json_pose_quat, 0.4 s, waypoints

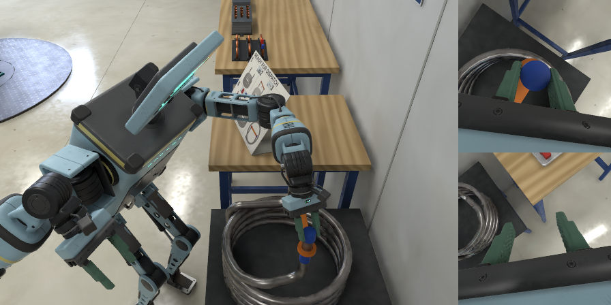R 409 -430 343, 61 5 -79, 8 -100 0, 59. L 677 -5 162, 38 -29 -88, -62 -79 0, 37. Base. Camera 846 -689 1027, -41 65 -64, 86 52 -2
{"right": {"position": [0.409, -0.430, 0.343], "rotation": [0.011, -0.945, -0.040, -0.325], "gripper": 0.059}, "left": {"position": [0.677, -0.005, 0.162], "rotation": [0.079, 0.916, -0.316, 0.235], "gripper": 0.037}, "base": [0.000, 0.000, 0.000]}

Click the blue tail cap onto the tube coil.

{"left": {"position": [0.677, -0.004, 0.144], "rotation": [0.079, 0.916, -0.316, 0.234], "gripper": 0.027}}
